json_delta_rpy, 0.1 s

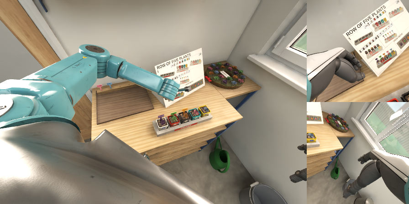R 370 -291 293, 0 0 -100, 95 -31 0, 96, tips 15 -12 123, 21 106 124, 4 106 125. L 480 208 182, 21 -7 -97, -58 -81 -7, 19, tips 15 -30 124, 21 -64 126, 4 -64 125. Base. Head 32 52. Camera 90 40 655, 53 33 -78, 53 -85 0

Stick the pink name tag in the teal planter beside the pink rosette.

{"left": {"position": {"x": -4.1, "y": 23.3, "z": -0.2}, "rotation": {"roll": 0.0, "pitch": 0.4, "yaw": -0.3}}}
